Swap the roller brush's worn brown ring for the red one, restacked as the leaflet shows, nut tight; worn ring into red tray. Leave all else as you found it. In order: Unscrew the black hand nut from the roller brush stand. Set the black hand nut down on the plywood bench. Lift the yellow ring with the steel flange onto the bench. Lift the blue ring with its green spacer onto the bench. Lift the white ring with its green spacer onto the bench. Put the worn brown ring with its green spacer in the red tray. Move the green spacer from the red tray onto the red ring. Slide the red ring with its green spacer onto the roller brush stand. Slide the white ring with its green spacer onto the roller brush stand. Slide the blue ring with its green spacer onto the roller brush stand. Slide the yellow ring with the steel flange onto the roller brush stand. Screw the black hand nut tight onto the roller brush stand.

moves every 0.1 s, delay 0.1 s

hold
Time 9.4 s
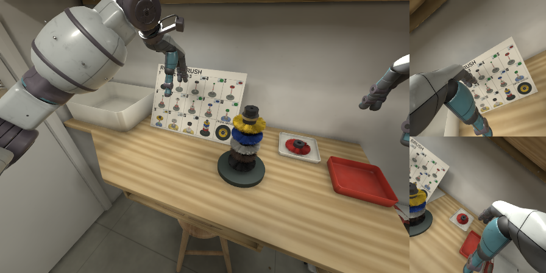C537 R598544328500600500526500597119t521486652i530630654m506630655e663542230 L476550398500600500474500403119t522514652i530370654m506370654e383556326

hold
Ri501500500m501500500
Ri503500500m502500500
Rm503500500
Ri503501500
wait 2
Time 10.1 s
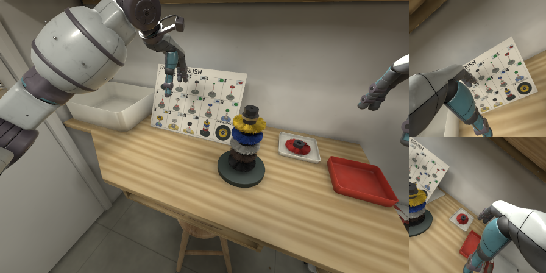C537 R598544328500600500526500597119t521486652i534630654m509630655e663542230 L476550398500600500474500403119t522514652i530370654m506370654e383556326

hold
R499500501i500499500 L499500500
R491499504t500503501i500496501m500496500 L493500501
R481497508t500507501i500493501m500493500 L484500503
R468497514501501500500t500510501i500491501m500490500 L474500504
R459498519501502499500t500511500i500490500m500489500 L467501505
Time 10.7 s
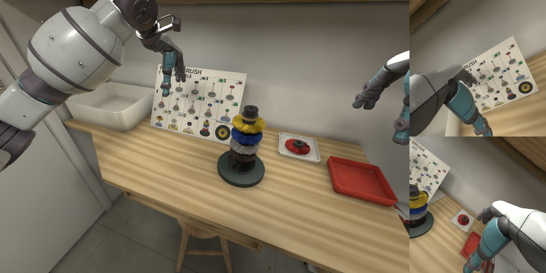C537 R594543330499600500526500597116t521489653i534626655m509627654e661542234 L473549398500600500474500403119t522514652i530370654m506370654e381556325

R453499521501502499500t500510500i500490500m500489500e480489548 L468501504
R452499522502503499500t500510500i500490500m500489500e479478544 L473500503
R453499521502503499500t500510500i500490500m500489500e479470539 L482499501
R453500521502503499500t500511500i500489500m500489500e476473540 L489499500
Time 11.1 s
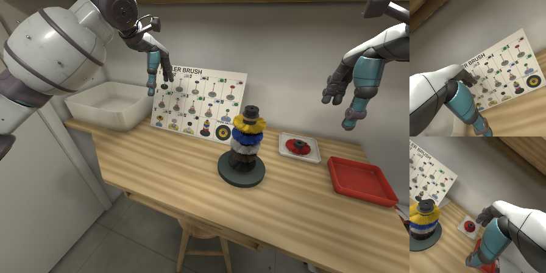C537 R576543338501600501529499596089t522503653i534612655m509613654e654537253 L461550400500600500474500403119t522514652i530370654m506370654e373556319

R453499521503504500500t500511500i500489500m500489500e475472537
R452500522503504500500t500502500i500499500m500499500e474468534 L498501501
R453500521503503499500t500510499i499496499m500495499e470468534 Le499501499
R453500520502502499500t500501500i500498500m500498500e468470532 Le500501500
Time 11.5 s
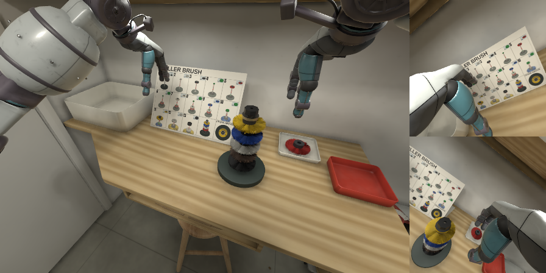C537 R556543348502600504534495594066t522514653i534601655m509601655e643524269 L458550400500600500474500403119t522514652i530370654m506370654e371555318

R458500519t500503500i500496500m500496500e470472527
R465499516501501500500t500506500i500496500m500497500e473480523
R476499511t501516498i499492499m500493498
R487501506t500501500i500499500m500499500
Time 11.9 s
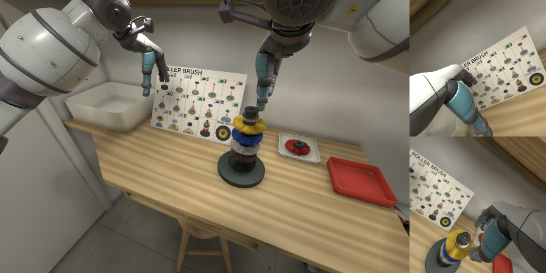C537 R539543356503600506537494593058t522519653i533598655m509598654e630513282 L458550400500600500474500403119t522514652i530370654m506370654e371556318

R495499503501500501500t500495501m500502501
Rt499491501
Ri500502500
L500500500
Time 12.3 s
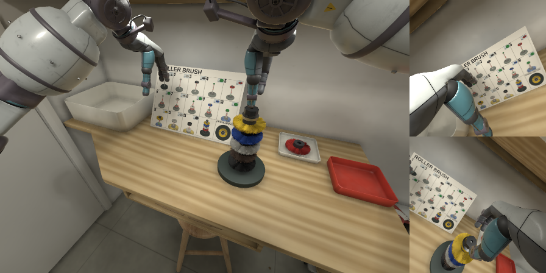C537 R535543357503600506537493593055t522521653i533596655m509597654e627513284 L458550400500600500474500403119t522514652i530370654m506370654e371556318

hold
hold
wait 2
R499506500500509500500e493483501
R499512501500519500500e485468503
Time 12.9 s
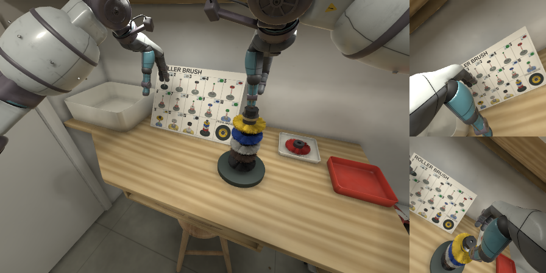C537 R535543357502600506537493593058t521519653i533597654m509597655e627513284 L458550400500600500474500403119t522514652i530370654m506370654e371556318

R498518501500530499500e473452506
R498521501500538499500e461447510
R499518501500545499500e448445513
R500514501500549500500e442450513
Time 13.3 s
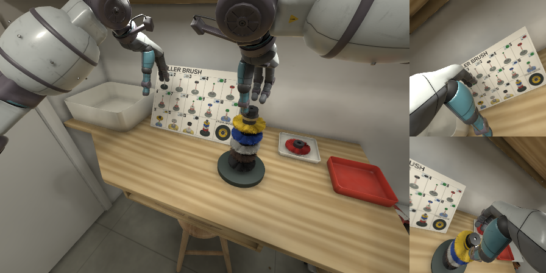C537 R534550358504600505570493571058t521519653i533597654m509597655e617496287 L458550400500600500474500403119t522514652i530370654m506370654e371556318

R500507501500548499500e444457510
R500502501500543499500e450468508
R500499501500534499500e461477505
R500499500500525499500
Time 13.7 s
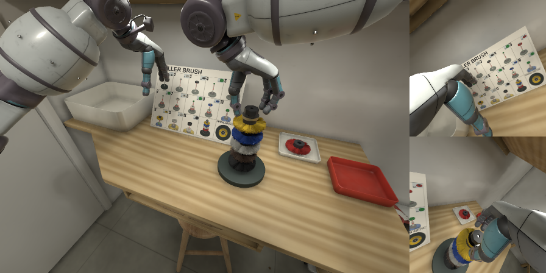C537 R535554358506600501599493512058t521519653i533597654m509597655e595478291 L458550400500600500474500403119t522514652i530370654m506370654e372556318

R500499500499514500500
hold
hold
hold
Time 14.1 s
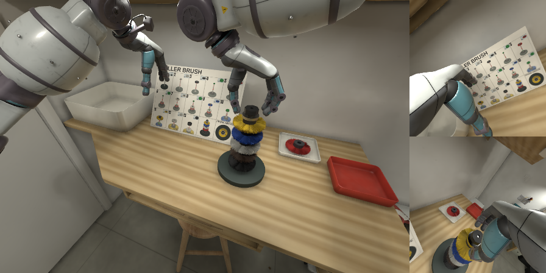C537 R535553358507600499599493488058t521519653i533597654m509597655e589476293 L458550400500600500474500403119t522514652i530370654m506370654e371555318

hold
Rt500504500i500497500m500496500
Rt500508500i500493500m500493500
Rt500511500i500490500m500490500
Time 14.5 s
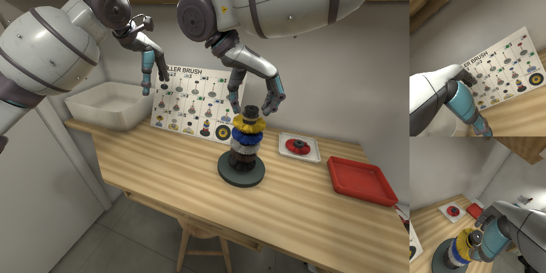C537 R535553358507600499599493488057t521519653i533597654m509597655e589476293 L458549400500600500474500403119t522514652i530370654m506370654e371556318

Rt500511500i500489500m500489500
Rt500510500i500489500m500489500
Rt500508500i500495500m500495500
Rt500499500i501500500m500499500
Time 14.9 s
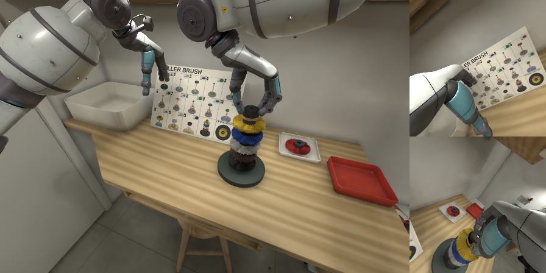C537 R534553358507600499599493488033t521531653i533584655m509584655e589476293 L458550400500600500474500403119t522514652i530370654m506370654e371556318

Rt501508498i500496499m500496498
Rt502518495i499491498m500491496
Rt502525492i498488496m500488495
R501500500500494499500
R501500500500483499500t502525492i498486496m499486495
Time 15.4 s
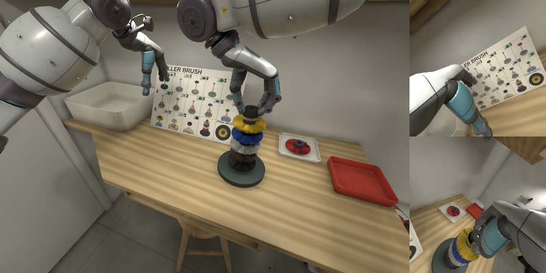C537 R534553358507600499599493489029t521533653i534583654m509583654e589476293 L458550400500600500474500403119t522514652i530370654m506370654e371556318

R501500499500471500500e520493486
R502500499500459501500t503525493m500487496
R503500499500452500500e541496474
R503500499500450500500e553514476
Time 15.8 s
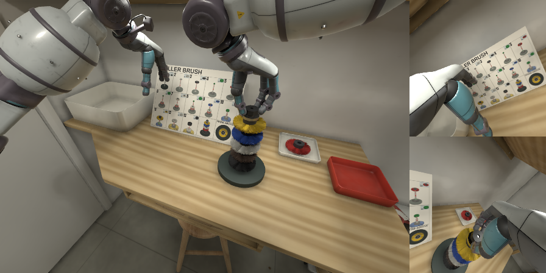C537 R535553358506600502593493535029t522532653i534582654m509581654e596474288 L458550400500600500474500403119t522514652i530370654m506370654e372556318

R502501499500450500500e564539481
R503501500500449501500e566547478
R503501500500449501500
R503501500500450501500
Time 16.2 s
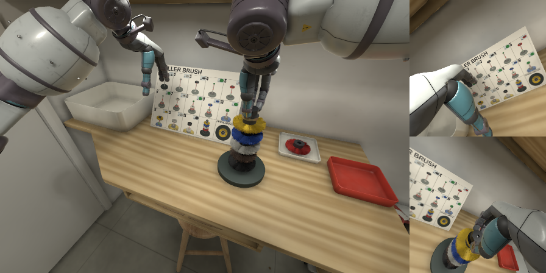C537 R535553358504600505546493589029t523532653i534582654m509580654e619486279 L458550400500600500474500403119t522514652i530370654m506370654e371556318

R503501501500453501500
R503501501500458501500t499526492m499489496e534526474
R503501501500467501500
R502501501500478501500
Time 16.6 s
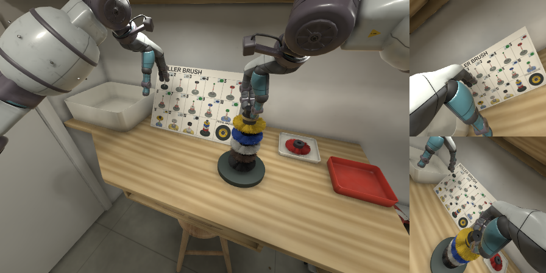C537 R535553358500600507484493598029t524532653i534582654m509580654e637497268 L458550400500600500474500403119t522514652i530370654m506370654e371556318

R502501501500488501500
R502501501500495501500
hold
hold
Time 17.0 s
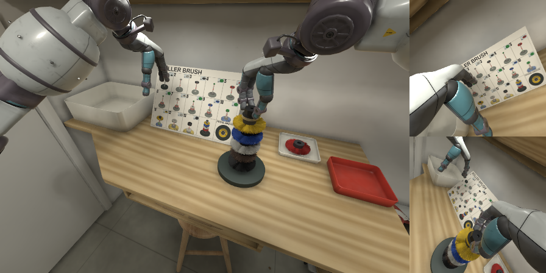C537 R535553358498600507468493595029t524532653i534582654m508580654e641502265 L458550400500600500474500403119t522514652i530370654m506370654e371556318

Rt498520495i499490498m500492497
Rt499507499i500497499m500497499
Rt500499500i500501500m500501500
R502501501
Ri499501500m500501500
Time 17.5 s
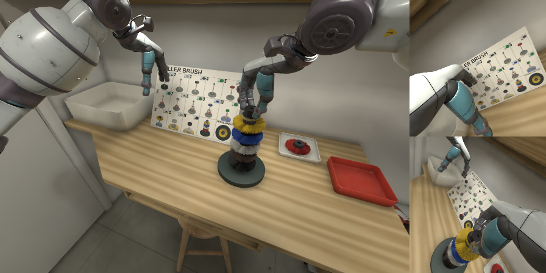C537 R536553358498600507469493595032t524530653i535584655m508582655e641502265 L458550400500600500474500403119t522514652i530370654m506370654e371556318

Rt500499500m500501500
Rt500498500i500502500m500503500
Rt499493500i500507500m500508500
Rt498493500i500508500m500509500
Rt498496500i500505500
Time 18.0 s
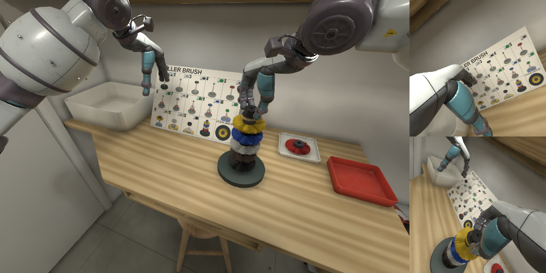C537 R536554358498600507469493595038t524528653i534587655m508585655e641502265 L458550400500600500474500403119t522514652i530370654m506370654e371556318

Ri500501500m501503500
Rt499501500
hold
R498499503
R498499506
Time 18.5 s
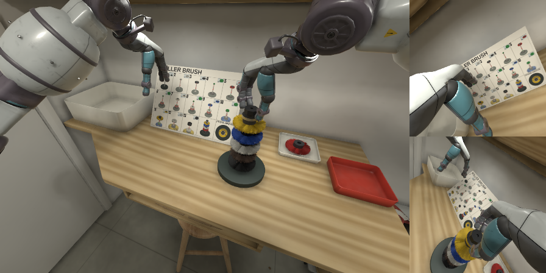C537 R536554358498600507469493595047t522524653i534592655m509592655e641502265 L458550400500600500474500403119t522514652i530370654m506370654e371556318

R505500512500502500500
R512500518500505500500
R512500523500506500500e494497506
R505500525500506500500
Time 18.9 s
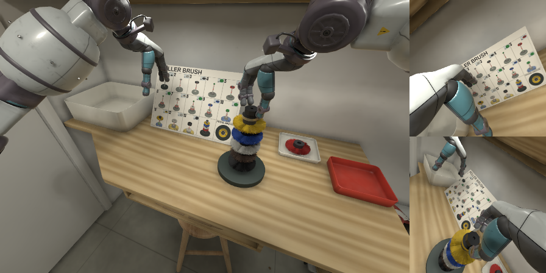C537 R538553363498600507472493596051t522520654i534592655m509592655e640502266 L458550400500600500474500403119t522514652i530370654m506370654e371556318

R493500525500506500500t500506500
R484500522501506500500t501506499
R477500511501506500500t503506500
R474500499501506500500
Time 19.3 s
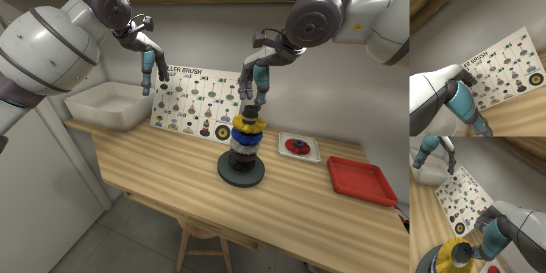C537 R537553372499600506480494598047t518524653i534592655m509592655e634500272 L458550400500600500474500403119t522514652i530370654m506370654e371555318

R478500486501506500500t505499500
R486500477501507500500t505496501e495490500
R498501473500507500500t503493501e502489492
R508501474500506500500t500490501
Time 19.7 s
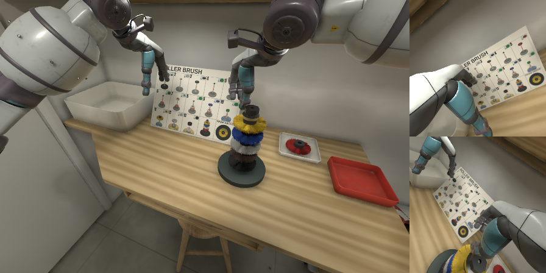C537 R529553369499600507488493599039t523533652i534592655m509592655e630497276 L458550400500600500474500403119t522514652i530370654m506370654e372555318

R518501481500506500500t497490501
R523500488500506500500t496492500
R526501499500506500500t494495500
R525501508500505500500t493499500
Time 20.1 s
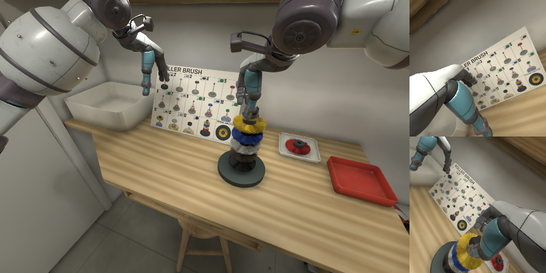C537 R534553361500600507497493600050t527521654i534592655m509592655e634496270 L458550400500600500474500403119t522514652i530370654m506370654e371556318

R519501517499505499500t494502500
R512500522499506499500t496505500
R501500525500506500500t499505499e487496513
R492499524501506500500t501506499
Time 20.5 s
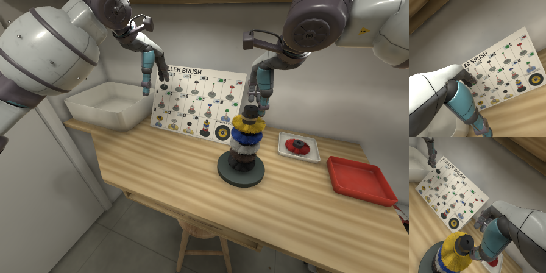C537 R542553366501600507505493600052t519519654i534592655m509592655e635497270 L458550400500600500474500403119t522514652i530370654m506370654e371556318

R481499516501506500500t503505500
R475500506501506500500t504503500
R475500493500506499500t505500501
R479501482500506499500t506496501
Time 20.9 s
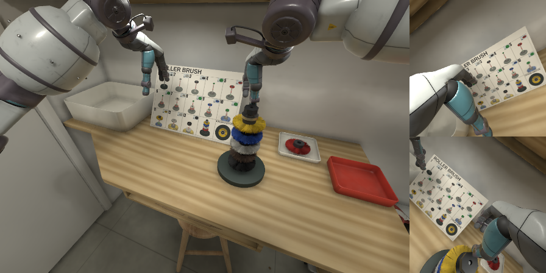C537 R536553373501600507514493599042t517529652i534592655m509592655e627494277 L458549400500600500474500403119t522514652i530370654m506370654e371555318

R489501474501506500500t504492501
R501501473501506500500t501491501
R512500476500506500500t498491501e509494488
R519500482500506500500t496493501e512495485
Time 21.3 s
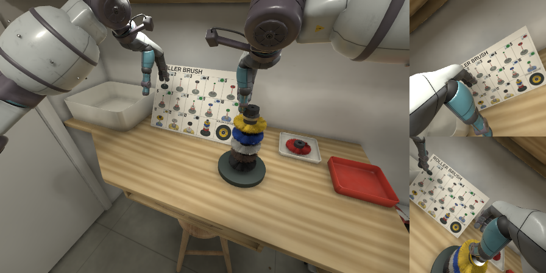C537 R531553365502600507522493597044t526527653i534592655m509592655e625492278 L458549400500600500474500403119t522514652i530370654m506370654e372555318

R523500490500506500500t494495500e513499486
R525501500500505500500t493500500e513511492
R523501510499505500500t494503499e510519500
R519501518499506500500t496506499e504516505
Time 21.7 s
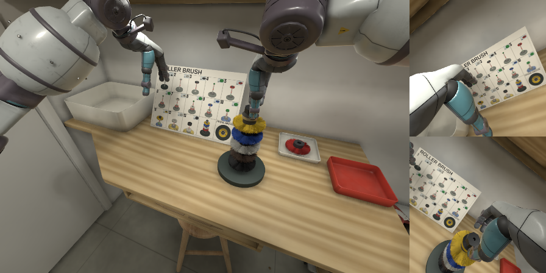C537 R539552361502600508530492595055t523517654i534592655m509592655e630492273 L458549400500600500474500403119t522514652i530370654m506370654e371556318

R510500524500506500500t499508499
R499499525500506499500t501506500
R486500521500506499500t503506500
R477500514501506500500t504505500
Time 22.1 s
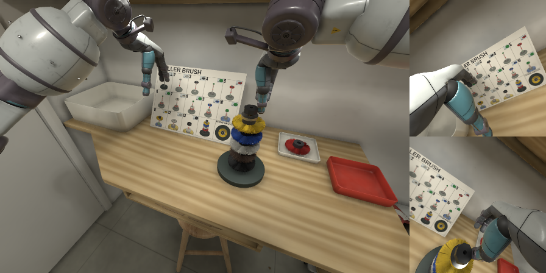C537 R544553369502600506538493592049t516522653i534592655m509592655e629497276 L458550400500600500474500403119t522514652i530370654m506370654e371556318

R474501501501506500500t506501501
R476501488501506499500t506497501
R483501479501506499500t504494501
R492501474500506500500t501491501
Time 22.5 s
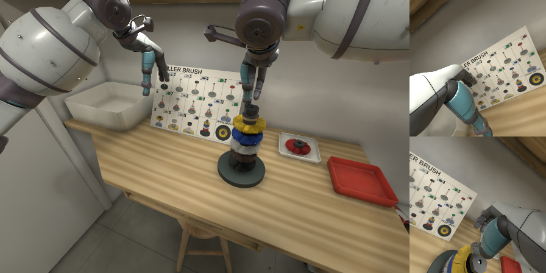C537 R536553371503600506546493588039t522532653i534592655m509592655e620494283 L458550400500600500474500403119t522514652i530370654m506370654e371556317

R504500474500506500500t498491501e504494493
R513500477500505500500t497492501e508494489
R520500484500505500500t494495500
R523500492499505500500t494499500
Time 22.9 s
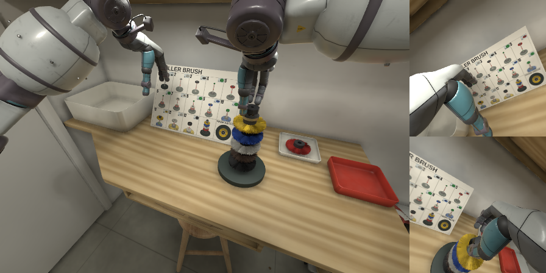C537 R535552361504600507554492584050t527521654i534592655m509592655e621492281 L458550400500600500474500403119t522514652i530370654m506370654e372556318

R517501497499504500500t494503499
Rt496505499
Rt498506499
Rt500504500
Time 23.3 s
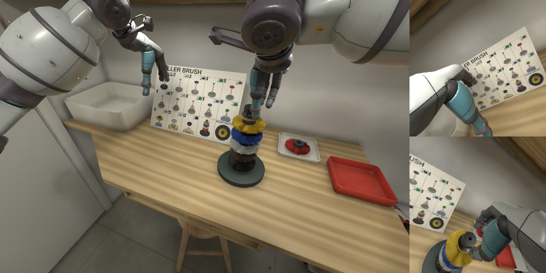C537 R541553359504600506558493581051t519520653i534592655m509592655e625492278 L458550400500600500474500403119t522514652i530370654m506370654e371556318

Rt502504500
Rt503504500
R505500504500501500500t503504500
R513499510500503500500t503504500
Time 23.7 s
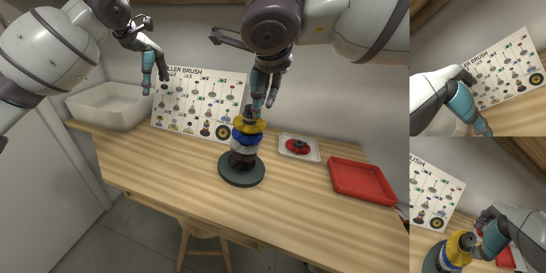C537 R541553359504600506558493581049t519523653i534592655m509592655e625492278 L458550400500600500474500403119t522514652i530370654m506370654e371556318

R516499517500505500500t503505500
R512500523500506500500t504506500
R501501526500507500500t505506500
R488501524501507500500t506504500
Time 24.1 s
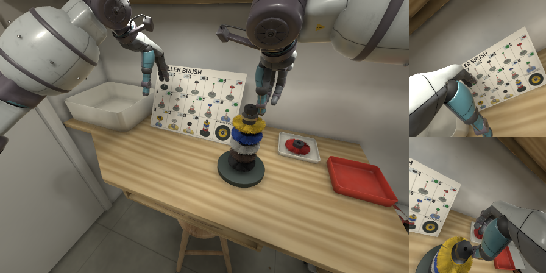C537 R547552364504600505562493578047t518524653i534592655m509592655e625493279 L458549400500600500474500403119t522514652i530370654m506370654e371556318

R477501515501506499500e473494520
R473500502501506499500t505497500e474492517
R476499490501506500500t502496500e480494512
R483499481500506500500t499494500e488494506
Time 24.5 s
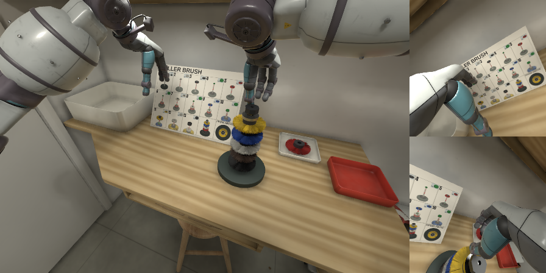C537 R540553370505600505569493572041t525530653i534592655m509592655e615492286 L458550400500600500474500403119t522514652i530370654m506370654e372555318

R493500477500506500500t497496500
R501500476500506500500t496497500
R510501478500506500500t494497500
R519501483499505500500t493499500
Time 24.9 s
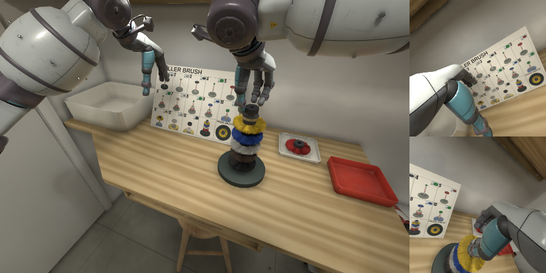C537 R535552362505600505575493565047t526524653i534592655m509592655e613490287 L458550400500600500474500403119t522514652i530370654m506370654e372556318

R525500491499505500500t493502500
R527500500499506500500t495505500
R524500510499506500500t498507500
R518501519500506500500t501507500
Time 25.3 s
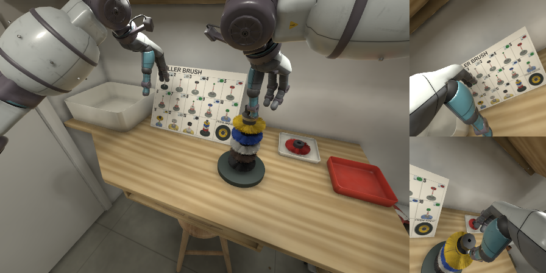C537 R544552358505600505580493559052t518519653i534592655m509592655e618491283 L458550400500600500474500403119t522514652i530370654m506370654e371556318

R508501524500506499500t503506500
R496501526500506499500t504503500
R484500520500506500500t506501500e475496517
R475500510500506500500t506497500
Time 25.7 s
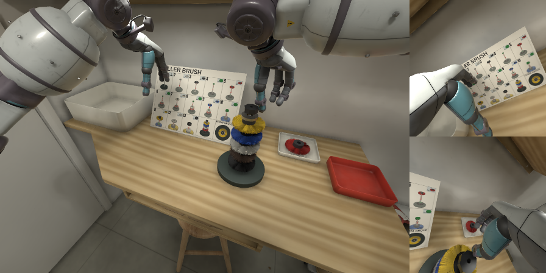C537 R548552366506600504585493552042t516529653i534592655m509592655e616492286 L458550400500600500474500403119t522514652i530370654m506370654e371556318

R473500498501506499500t505494500e474491513
R476501488501506499500t503492501e478484506
R484500480500505500500t500492501e485481499
R493499475500505500500t498494501
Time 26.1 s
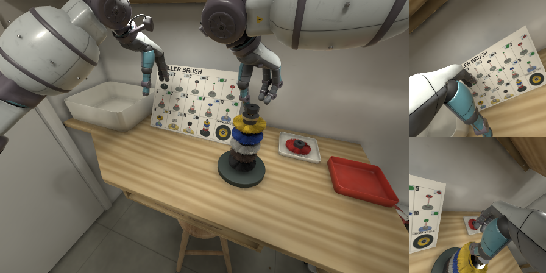C537 R539552366506600503589493544044t525528653i534592655m509592655e606488290 L458550400500600500474500403119t522514652i530370654m506370654e372555318

R504500475500506500500t497496500
R513501479500506500500t495498500
R520500486499506500500t495501499
R524499493499506500500t497503500
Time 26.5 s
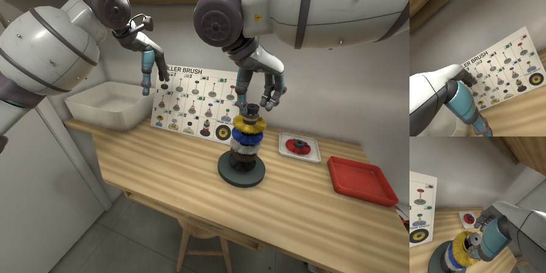C537 R539552357507600504593493537052t523519654i534592655m509592655e607484288 L458549400500600500474500403119t522514652i530370654m506370654e372555318

R525500503499506500500t499506500
R523500514500506500500t502507500
R514500522500506500500t503505500
R503500526500506500500t505503500e485497509
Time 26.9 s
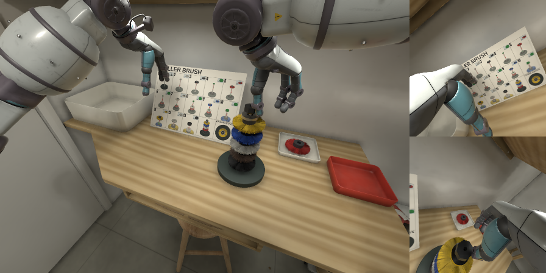C537 R548552357507600502595493529048t517523653i534592655m509592655e612486285 L458549400500600500474500403119t522514652i530370654m506370654e371556318

R490501524500506500500t506500500e472486511
R478500517500506499500t505497500e467484512
R499500500500500500500t502495500
Rt500494501
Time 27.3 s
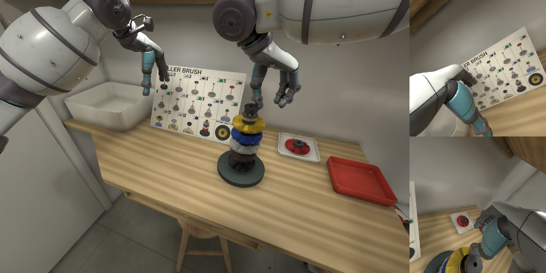C537 R549552364507600501597493523042t523529653i534592655m509592655e607484288 L458549400500600500474500403119t522514652i530370654m506370654e371556318

Rt499493501
Rt498492501
Rt497491501
hold
Rt496490501
Rt495489501
Rt495488501
Rt494487501
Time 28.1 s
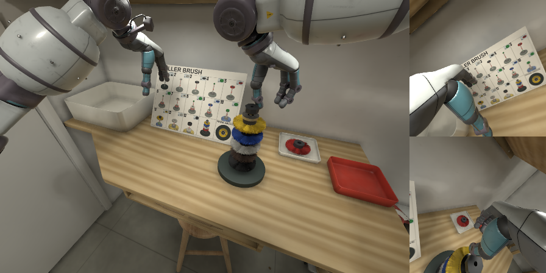C537 R549552364506600501597494523043t524529653i534592655m509592655e608484288 L458549400500600500474500403119t522514652i530370654m506370654e372556318

Rt494486500
R502502499t493486500
R507502497t492485500
R509502491501499499500t492484500
R508503484t492484500
R498503478
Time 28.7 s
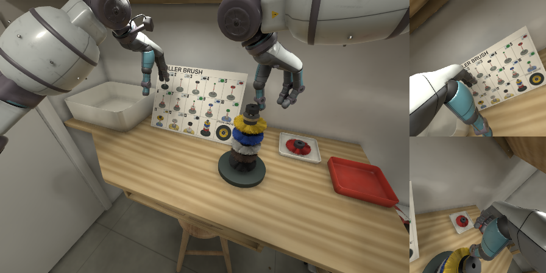C537 R551552362506600501597493522047t521524653i534592655m509592655e610484286 L458550400500600500474500403119t522514652i530370654m506370654e372556318

R487501476t497492500
R478500480t500496500
R475500488t504504501
R476501497t505509500e478489508
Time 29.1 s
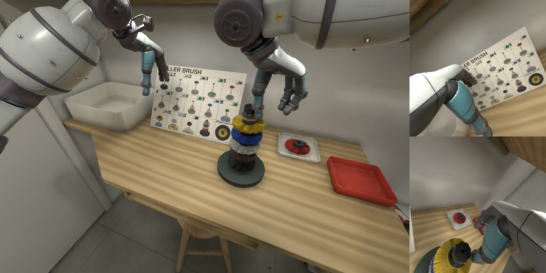C537 R548552354507600502597493523058t516513653i534592655m509592655e611483285 L458550400500600500474500403119t522514652i530370654m506370654e371556318

R477501505t505510500e473482506
R479500512e473484507
R481501517e478495510
R487502514e485501509
